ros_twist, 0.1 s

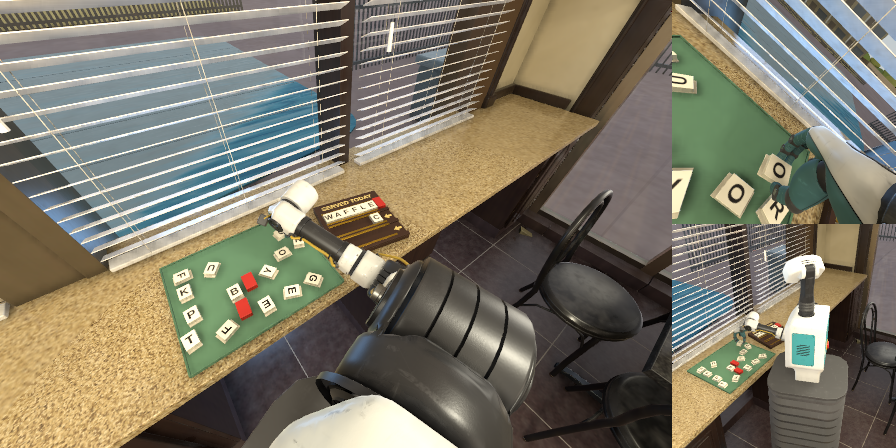R 492 -442 63, 0 0 -100, 97 -24 0, 29, tips 15 26 124, 24 69 125, 7 70 125, -10 40 58, -21 40 52. Base. Head -56 46. Camera 37 -72 676, 39 -58 -72, -83 -56 0

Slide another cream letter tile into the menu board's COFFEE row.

twist: {linear: {x: -0.168, y: -0.207, z: -0.001}, angular: {x: 0.01, y: 0.00, z: -1.30}}
gripper: {position: 0.014}
thumb: {thumb_x: 0.000, thumb_y: 0.000, thumb_z: 0.000}
index: {index_x: 0.000, index_y: 0.000, index_z: 0.000}
middle: {middle_x: 0.000, middle_y: 0.000, middle_z: 0.000}
ring: {ring_x: 0.000, ring_y: 0.000, ring_z: 0.000}
little: {little_x: 0.000, little_y: 0.000, little_z: 0.000}
cmd_vel: {linear: {x: 0.000, y: 0.000}, angular: {z: 0.00}}
head: {pan: 0.00, tilt: 0.00}
